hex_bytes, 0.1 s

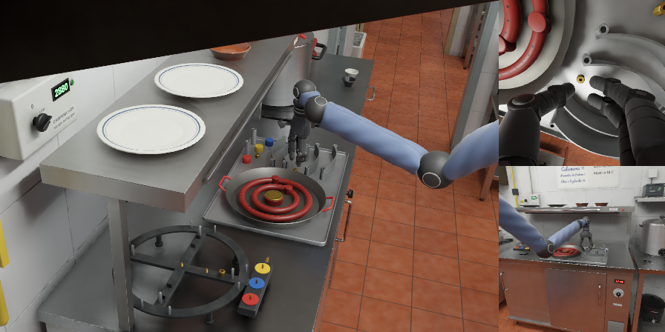R 231 1002 1753, 1 100 -1, -15 1 99, 20, tips 0 -22 177, 15 21 178, -15 20 178. Base. Camera 1070, 3 51 86, 100 -5 0

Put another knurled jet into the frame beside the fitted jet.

7FD7F586A800800800DD1800800800800800800800800800800800800
